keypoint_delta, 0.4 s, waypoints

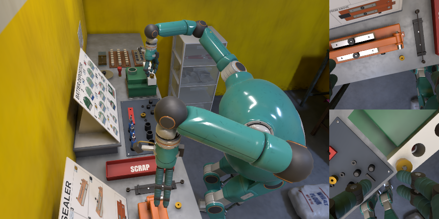R -34 683 1166, 1 100 1, 49 -1 87, 34, tips 0 -26 145, 12 25 147, -12 25 147. L 35 561 392, 0 100 0, 8 0 100, 126, tips 0 75 145, 12 -74 147, -12 -74 147. Base. Camera 862, 4 63 78, 100 -7 0

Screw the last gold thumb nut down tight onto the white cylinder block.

R493519456528500495472501500t500501500i500500500m500500500 L500500500500499500500499500 B500500500
